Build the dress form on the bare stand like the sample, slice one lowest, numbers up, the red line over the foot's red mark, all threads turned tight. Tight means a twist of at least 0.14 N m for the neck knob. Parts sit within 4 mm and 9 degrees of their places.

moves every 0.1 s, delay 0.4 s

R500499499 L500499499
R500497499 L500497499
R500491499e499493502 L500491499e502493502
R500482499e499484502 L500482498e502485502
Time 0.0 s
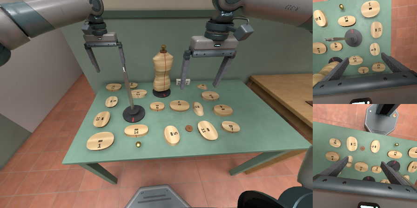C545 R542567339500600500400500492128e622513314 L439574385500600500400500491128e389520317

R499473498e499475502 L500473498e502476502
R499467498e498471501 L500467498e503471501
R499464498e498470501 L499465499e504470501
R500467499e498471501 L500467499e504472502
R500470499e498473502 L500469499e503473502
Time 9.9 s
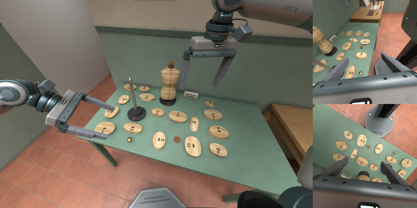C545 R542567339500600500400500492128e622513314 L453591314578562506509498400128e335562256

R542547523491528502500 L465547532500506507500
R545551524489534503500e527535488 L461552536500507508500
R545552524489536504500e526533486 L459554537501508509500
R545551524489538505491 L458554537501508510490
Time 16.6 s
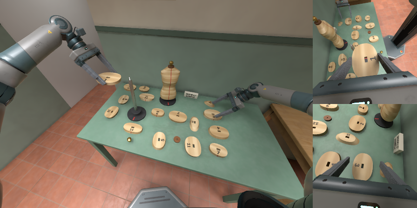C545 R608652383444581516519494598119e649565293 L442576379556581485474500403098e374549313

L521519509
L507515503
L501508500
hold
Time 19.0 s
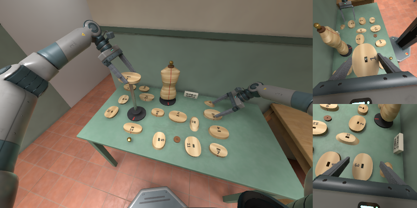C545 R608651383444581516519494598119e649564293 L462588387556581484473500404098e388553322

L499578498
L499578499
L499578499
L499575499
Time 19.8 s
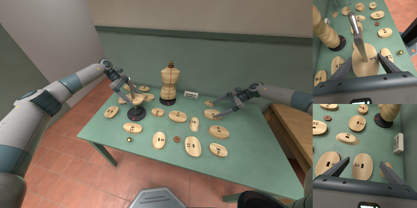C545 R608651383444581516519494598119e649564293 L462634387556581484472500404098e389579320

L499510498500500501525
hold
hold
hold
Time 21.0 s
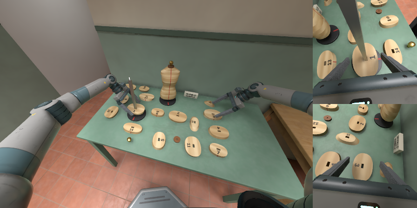C545 R608651383444581516519494598119e649564292 L459649387556581484473500404123e391585319

L518418490500501500495
L522419488500501500500
L527420487
L534426487
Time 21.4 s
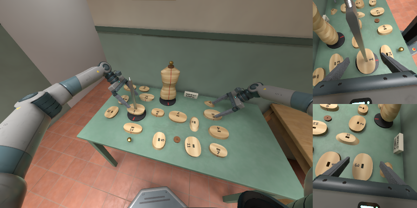C545 R608652383444581516519494598119e649565293 L460626387556581484472500404123e387573320

L541436487
L549456487
L555477488
L561503490500501500500
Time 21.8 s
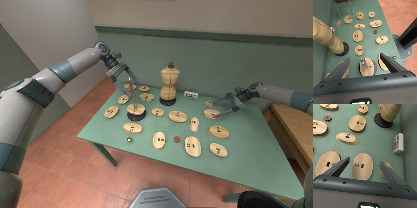C545 R608652383444581516519494598119e649565293 L467603384556582484472500404118e387563321

L565523491
L565541493500501499500
L562552494e541527513
L558559495
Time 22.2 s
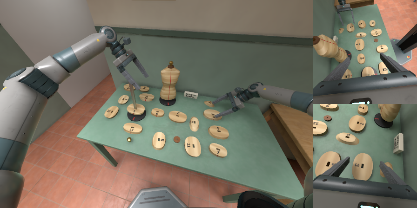C545 R608652383444581516519494598119e649565293 L486590380555582483471500404118e396555326

L556561495
L555562495
L555563496501501500500
L554563496
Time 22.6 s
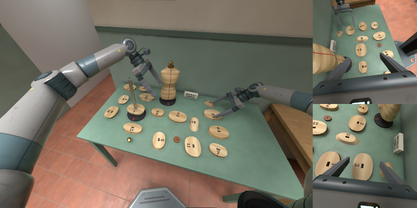C545 R607652383444581516519494598119e649564293 L504602378555581482470500405118e406560330

L553564496
L550564496
L545562497
L532553498
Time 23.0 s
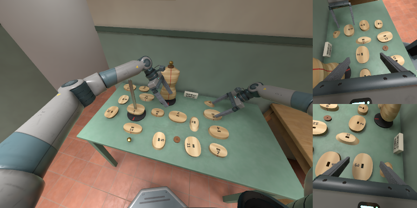C545 R607652383444581516519494598119e649564293 L525626377555581482469500405118e424573332

L518541498
L506524499
hold
hold
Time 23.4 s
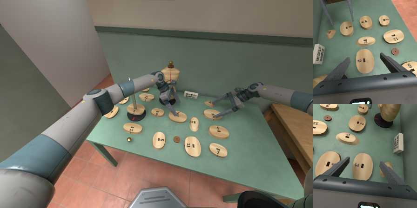C545 R607652383444581516519494598119e649564293 L540646376555581481469499405118e440584331

hold
hold
hold
hold
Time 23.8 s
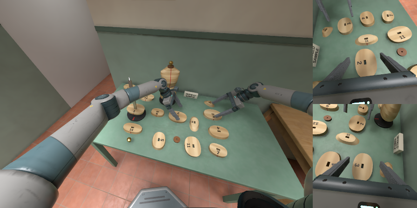C545 R607652383444581516519494598119e649564293 L542652376555581482469500405118e443587329

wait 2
L500504499
L500512499
L500523499
L500531499
L500531498
L499525499
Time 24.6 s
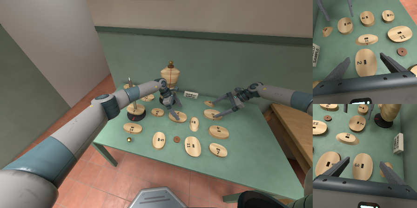C545 R607652383444581516519494598119e649564293 L542653376555582482469500405118e444588329

L499514499
L499506499500500500477
hold
hold
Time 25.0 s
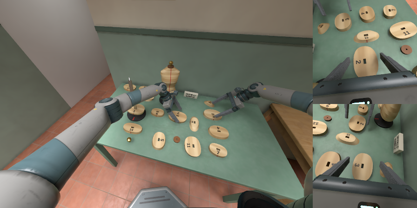C545 R607652383444581516519494598119e649564293 L542662376555581482469500405118e446592328

hold
L499497498
L499489498500500500494
L499478499500499500500
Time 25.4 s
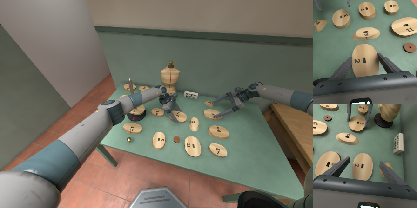C545 R607652383444581516519494598119e649564293 L542666376555581482469500405100e448593327

L495459502500494499500
L489444505500486499500
L482440509500476500500
L478443512500467499500
L475449513500461499500
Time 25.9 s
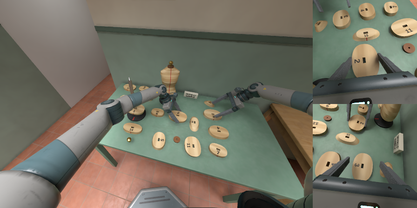C545 R607652383444581516519494598119e649564292 L542662376555582482470500405100e445591328

L473452514499458499500
L472453514499458499500
L471455515499458499500
L469456515500458499500
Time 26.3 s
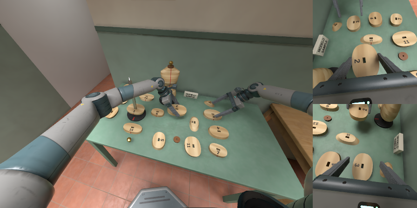C545 R607652383444581516519494598119e649564293 L537644380558582499497501400100e427581331

L467456516500457499500
L466456515500457500500
L465456515500457500500
L464457514500457500500
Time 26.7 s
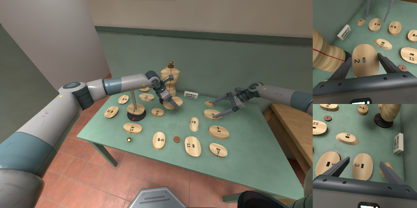C545 R607652383444581516519494598119e649564293 L528629385552581525543500410100e415569331

L463457514500457500500
L463458512500457500500
L462458511500456500500e520469504
L461458510500456500500
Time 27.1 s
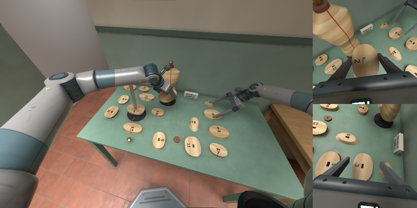C545 R607652383444581516519494598119e649564293 L519617390537581545576500436100e413561332

L460458509500456500500
L459458506499457501500
L459460504499457501500
L458461502499457501500e527467499
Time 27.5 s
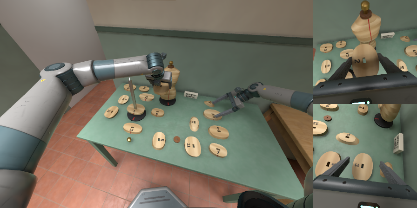C545 R607652383444581516519494598119e649564293 L507604395513581557598499479100e416553333

L457462500500457500500e526455496
L455463497500457500500e524446492
L454465493500457500500e523444489
L451471487500457500500e518449487
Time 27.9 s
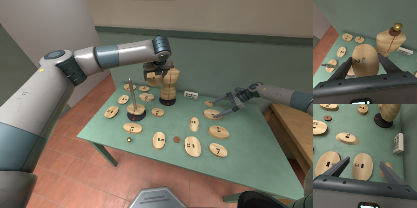C545 R607652383444581516519494598119e649564293 L492589398481581555594499533100e425540333

L450479481500458500500e514455487
L448490475500463500500e502461486
L449501472500469500500e494466486
L461511477500480500500e492477490
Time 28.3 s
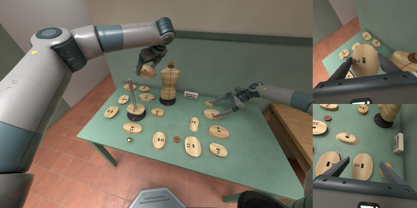C545 R607652383444581516519494598119e649564293 L478577398458581540568500573100e431522330

L476517485e496491496
L490515493
L497509497499499500500
hold
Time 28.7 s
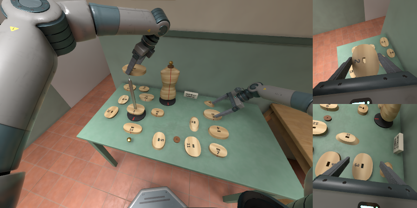C545 R607652383444581516519494598119e649564293 L462575390445581520533499594100e429510325

hold
hold
hold
hold
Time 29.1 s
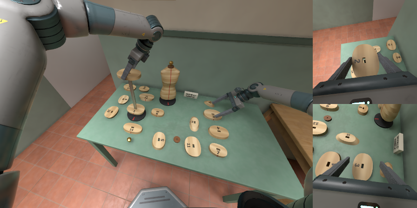C545 R607652383444581516519494598119e649564293 L458580388444581516528500596100e429510325

L498500499
L496502499
L496508499
L497514498
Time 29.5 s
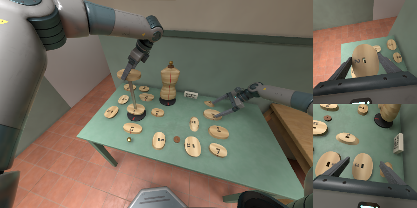C545 R607652383444581516519494598119e649564293 L458580388444581516528500596100e429510325

L498519498
L499523498
L499529499
L499538499
L499552499
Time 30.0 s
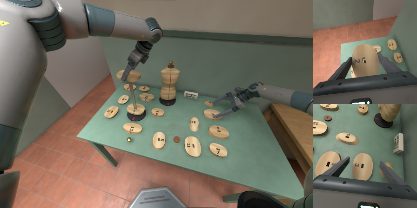C545 R607652383444581516519494598119e649564293 L457583388444581516528500596100e428512326

L499564499
L499574498
R499500499 L499577498
R499504498 L499578498e509548511
